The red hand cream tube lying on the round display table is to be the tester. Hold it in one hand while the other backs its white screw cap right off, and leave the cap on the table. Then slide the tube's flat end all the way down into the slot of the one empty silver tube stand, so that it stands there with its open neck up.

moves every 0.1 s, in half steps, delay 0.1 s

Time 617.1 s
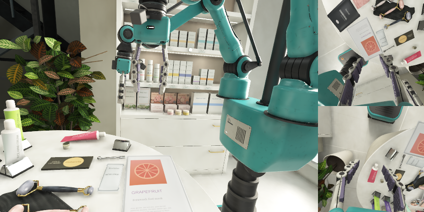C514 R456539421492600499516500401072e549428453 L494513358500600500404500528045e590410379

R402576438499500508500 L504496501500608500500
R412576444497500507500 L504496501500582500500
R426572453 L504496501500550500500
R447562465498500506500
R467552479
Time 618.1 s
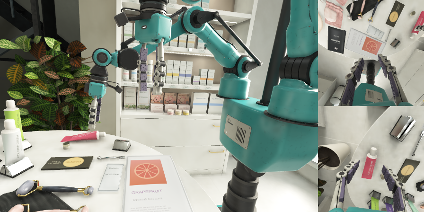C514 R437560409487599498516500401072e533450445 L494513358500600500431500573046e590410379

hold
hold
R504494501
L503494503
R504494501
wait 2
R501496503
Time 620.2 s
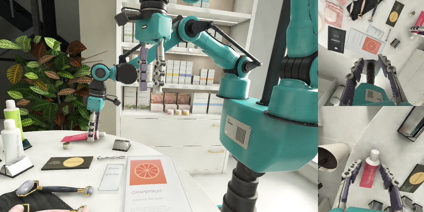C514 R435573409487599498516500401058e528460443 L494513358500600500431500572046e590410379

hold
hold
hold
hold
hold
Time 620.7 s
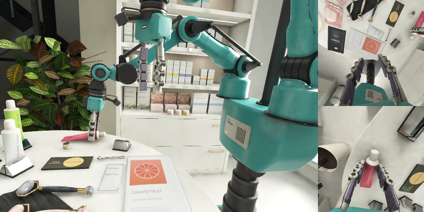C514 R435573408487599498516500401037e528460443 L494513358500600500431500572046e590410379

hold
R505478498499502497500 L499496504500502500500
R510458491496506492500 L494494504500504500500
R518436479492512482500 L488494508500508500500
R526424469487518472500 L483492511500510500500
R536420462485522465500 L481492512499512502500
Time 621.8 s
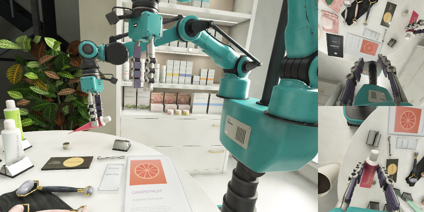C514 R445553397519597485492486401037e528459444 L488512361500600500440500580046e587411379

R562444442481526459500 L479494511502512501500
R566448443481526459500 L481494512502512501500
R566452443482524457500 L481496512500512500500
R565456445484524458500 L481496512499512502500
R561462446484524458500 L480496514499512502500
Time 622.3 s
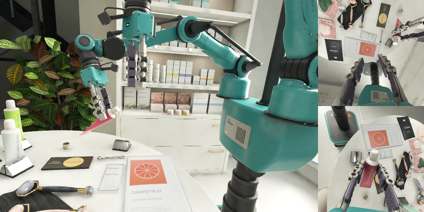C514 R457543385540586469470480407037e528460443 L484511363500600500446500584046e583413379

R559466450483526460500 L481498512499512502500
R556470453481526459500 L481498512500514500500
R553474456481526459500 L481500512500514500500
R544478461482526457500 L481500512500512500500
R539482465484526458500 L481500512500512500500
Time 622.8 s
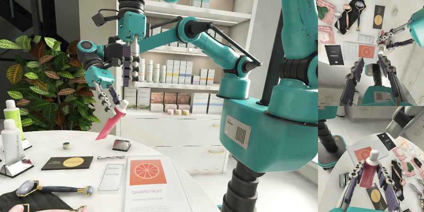C514 R469537375555568451449481416037e528461443 L479511365500600500454500589046e580414380

R530486471484526458500 L481502512500512500500
R524488477483526460500 L481502510500512500500
R514492484481526459500 L483504511499512502500
R505496491483524460500 L483504511499512502500
R497498497484522462500 L486504510499512502500
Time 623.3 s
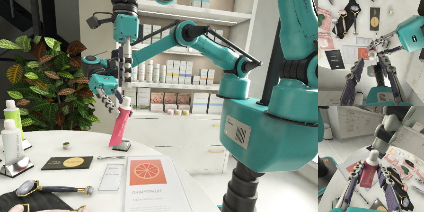C514 R473535370561544434430490429037e526464445 L475513367500600500462500592046e576416380

R491500501487520467500 L488504508500510500500
R490500505490516475500 L492502505500508500500
R489500507492512482500 L494502504
hold
hold
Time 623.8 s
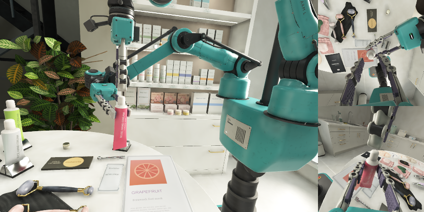C514 R471536370559527424421499438037e523471447 L473514368500600500467500595046e574418380

hold
hold
R502496501500500500490 L504514501
L504530501500502500495
L504542501
L504544501500502500489
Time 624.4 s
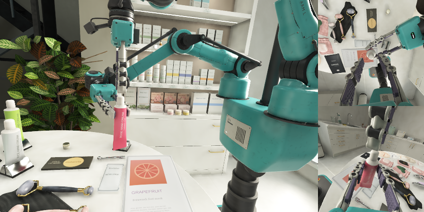C514 R471536370559526424421500439037e522472447 L473516368500600500468500595045e573418380

L502536501
L502526501
L502514501
hold
hold
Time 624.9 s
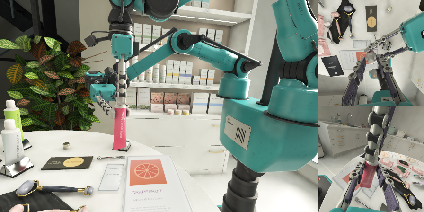C514 R471536370559526424421500439034e522472447 L473524368500600500468500595034e570420380

L503498503500500500466
hold
hold
L502496501
hold
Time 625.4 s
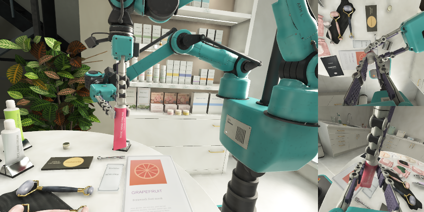C514 R471536370559526424421500439034e522472447 L473524368500600500468500595021e570420380

hold
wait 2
L502496501500486500500
L502496501500470500500
L502496501500444500500
L502496501500422500500
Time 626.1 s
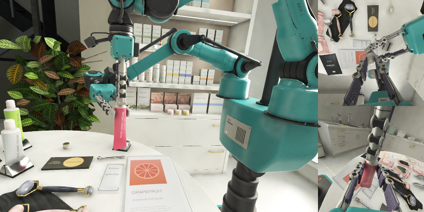C514 R471536370560526424421500438034e522473447 L473524368500600500461500592021e570420380

R503496503500504500500 L502496501500394500500
R503496503500508500500 L502496501500372500500
R503496503500514500500 L502496501500358500500
R503496503500516500500 L502496501500352500500
R503496503500518500500 L502494501500350500500
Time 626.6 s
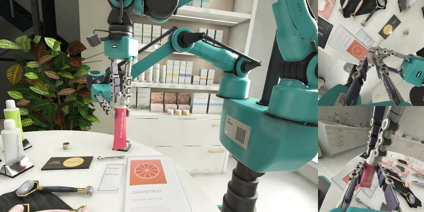C514 R471536370556526421419500442034e523470448 L473524368500600500407500538020e570420380

R503496503498520499500 L502496501500350500500
R503498503498522499500 L504496501500348500500
R503498503500522500500 L504496501500348500500
R503496503500522500500 L504494501500348500500
R501496503500524500500 L504494501500350500500
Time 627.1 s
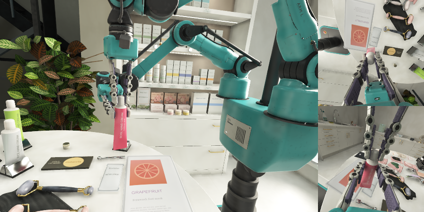C514 R472536370544526414411500454034e525463449 L473524368500600501421500439020e570420380

R501496503500524500500 L504494501500350500500
R501496503500524500500 L504496501500350500500
R501496503500524500500 L504496501500350500500
R501496503500524500500 L504496501501350498500
R502496501501524498500 L504496501501348498500
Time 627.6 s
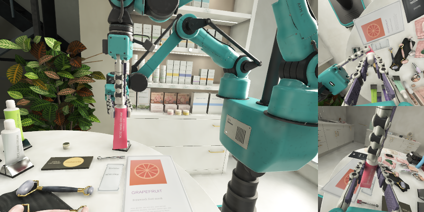C514 R472536370530526408405499469034e527456451 L473524368499600500512500401020e570420380

R502496501501524498500 L504496501501348498500
R502496501500524500500 L504496501500348500500
R502496501500522500500 L504496501500350500500
R502496501500522500500 L503496503500350500500
R502496501501522498500 L503494503500350500500
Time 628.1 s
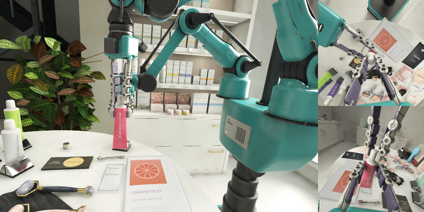C514 R472536370515525404401500485034e530451452 L473523368500600500592501460020e570420380

R502498501501524498500 L503496503500350500500
R504498500500524500500 L503496503500350500500
R504498500502524501500 L504496501500348500500
R504496500502522501500 L504494501500348500500
R504496501502520501500 L504494501502348501500
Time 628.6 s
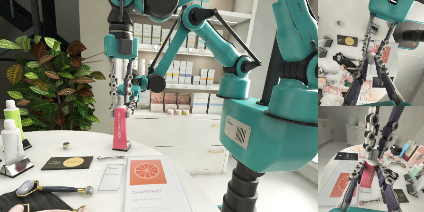C514 R473536370499525403400500501034e533446451 L473523368500600500581500559020e570420380

R504496501500518500500 L504494501502356501500
R504496501500514500500 L502496501500386500500
R502496501500510500500 L502494501500424500500
R502496501 L501490503500460500500
L501486503
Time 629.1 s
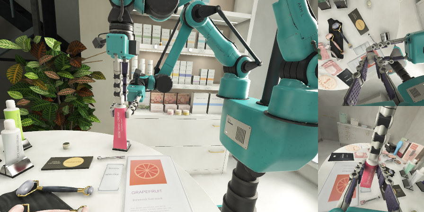C514 R473536370489526404401500512034e535443450 L473523368500600500514500599020e570420380

L502480501
L502478501
L502482501
hold
hold
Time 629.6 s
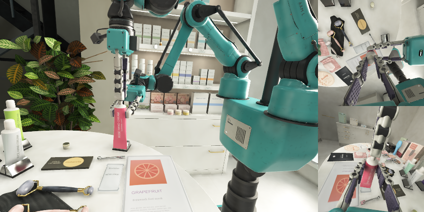C514 R473536370488526404401500512034e535443450 L473520368500600500509500600020e571419380

hold
L504496501
hold
R502496501500500500505 L504494501
L502484501
R502496505 L498474499
R500498523500502500500 L482466485
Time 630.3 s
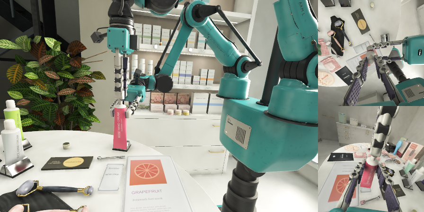C514 R473536370488526404401500512035e535443450 L473519368500600500509500600020e572419380

R496498550 L462468469
R492500585 L438488449
R488502611498502499500 L421516436
R488508617 L418548433
R491514605499502497500 L423574437
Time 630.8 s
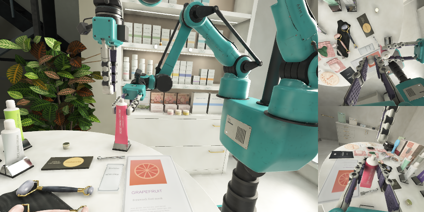C514 R472536381487526404401500514035e534443456 L464516361500600501509499600020e566423377

R495520577 L435594446
R496524550501502498500 L445608452
R501518526 L457616461
L464622470
L474626478
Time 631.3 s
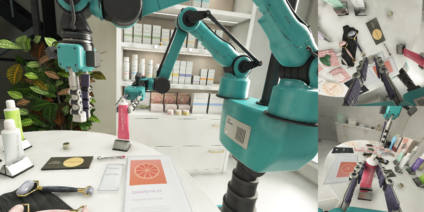C514 R470540396486525404401501515035e530446464 L451535350500600501509499600020e550439371

L483628483
L489622489
L494614493
L497596497
L500580500
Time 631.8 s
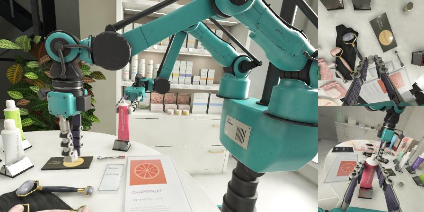C514 R470541397486526404401501515035e530446464 L447560347500600500509500600020e541455368

R502496501 L502558501
L502540501
L502524501
L502512501498500499521
L502506501
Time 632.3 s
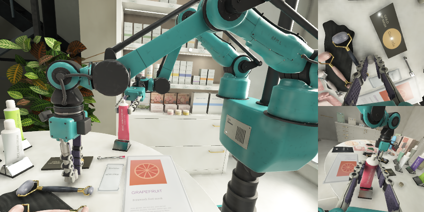C514 R470541397486526404401501515035e530446464 L446573347500600500509500600020e538462367

hold
hold
hold
hold
R502502501499500502500 L502478501
R502506501 L502458501
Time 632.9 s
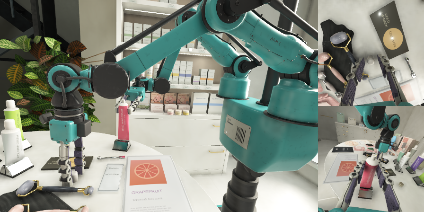C514 R470541397486526404401501515035e530446464 L446574347500600500509500600041e537463367

R500506500 L506430500
R499504502 L510406502500500500507
R494500504 L519386501
R491500507 L528376500500500500511
R488500510 L537386499
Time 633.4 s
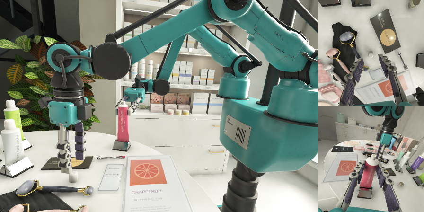C514 R469542397486525404401501515035e529448464 L448559347500600500509500600051e543451368

R488500510 L543402499500500500506
R494502504 L543428499
R503500499 L537450499
R510500495 L526470499
R510500495
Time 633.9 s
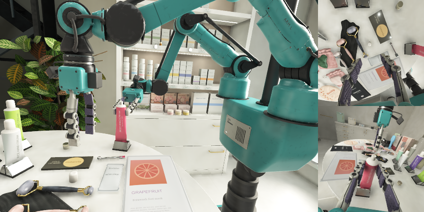C514 R468543398486525404401501515035e529449465 L455543346500600500509500600060e550440369

R507500498
L504496501
hold
hold
R502504501
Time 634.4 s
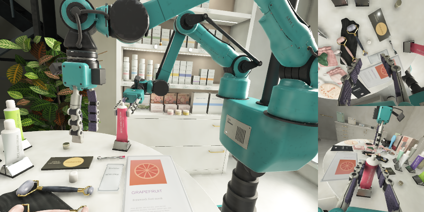C514 R469543397486525404401501515035e529449465 L456542346500600500509500600060e552438369

R502514501
R502520501
R502522501
R502518501
R502514501
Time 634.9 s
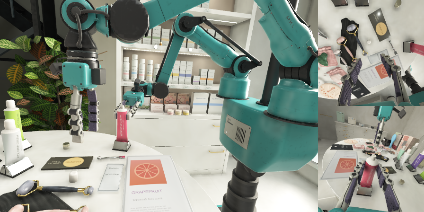C514 R469547397486525404401501515035e527451464 L456542346500600500509500600060e552438369

hold
hold
hold
R502500501502500501528
hold
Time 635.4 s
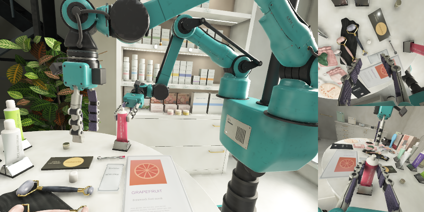C514 R469548397486525404401500515035e526453464 L456542346500600500509500600060e552438369

hold
hold
R503494503
R504490517
R508482537
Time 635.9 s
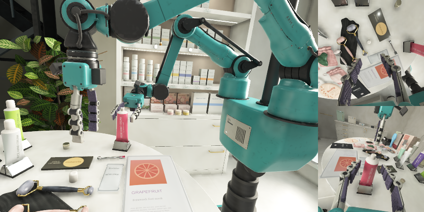C514 R469549398486526405401500515063e526453464 L456542346500600500509500600060e552438369

R511466562
R513452580
R516438583
R514434576
R511440557
